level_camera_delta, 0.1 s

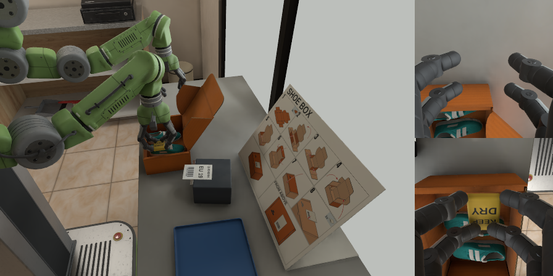R -166 543 646, -1 100 -1, -98 -1 -18, 31, tips 18 -23 146, 18 24 146, -18 11 143, -18 -12 142. L -154 528 960, 8 100 1, 98 -8 20, 48, tips 18 32 147, 18 -32 147, -18 -31 146, -18 31 147. Base. Camera 658, -1 63 78, 100 2 0

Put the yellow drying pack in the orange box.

R494517526501500500485t500509497i500486496m500498499r500502499 L500500500500500500501t500499500i500500500m500500500r500500500 B500500500
